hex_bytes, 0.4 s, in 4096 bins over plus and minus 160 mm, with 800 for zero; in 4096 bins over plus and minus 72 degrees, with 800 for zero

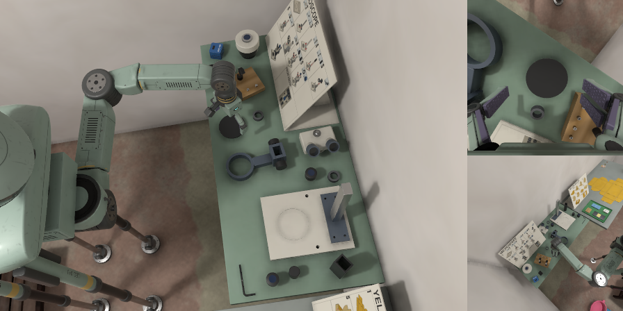R -129 1232 705, -1 100 -1, -61 1 79, 119. Base. Camera 1295, -9 90 42, 100 10 0

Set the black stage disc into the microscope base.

80681A8097FF7F980D01B800800800
